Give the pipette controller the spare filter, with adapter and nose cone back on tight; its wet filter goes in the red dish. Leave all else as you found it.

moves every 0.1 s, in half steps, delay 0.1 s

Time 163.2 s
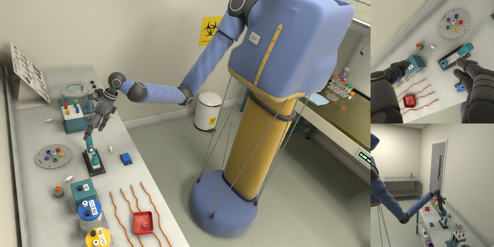C539 R422719491463588472513535593111t500432677i515566678m485566679e527717585

hold
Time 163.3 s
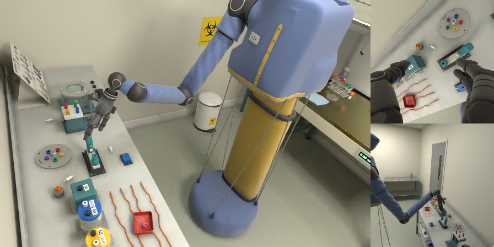C539 R422719491463588472513535593111t500432677i515566678m485566679e527717585

hold
hold
hold
hold
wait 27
done
